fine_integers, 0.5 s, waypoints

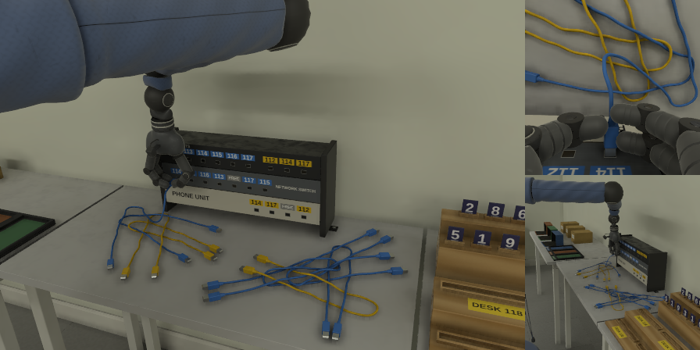R 811 -69 115, 9 6 -99, 7 100 7, 5, tips 0 -16 160, 15 7 161, -15 15 160. Base. Camera -197 -680 624, 87 29 -39, 30 -95 -4
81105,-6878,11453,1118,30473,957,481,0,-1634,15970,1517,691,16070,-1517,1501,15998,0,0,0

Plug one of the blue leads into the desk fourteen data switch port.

81760,-6930,11500,1128,30464,949,0,0,570,14469,1517,-1108,14971,-1517,-197,15093,-6,21,1
